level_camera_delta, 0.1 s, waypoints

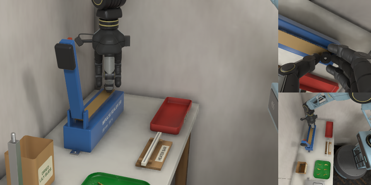R -80 499 1315, 1 100 0, -10 0 99, 24, tips 0 -22 176, 30 16 176, 0 25 179, -30 15 176. Base. Camera 1428, 1 37 93, 100 -3 0

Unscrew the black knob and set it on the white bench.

R503500503499448500486t500509497i500499500m500489496r500500500 B500500500
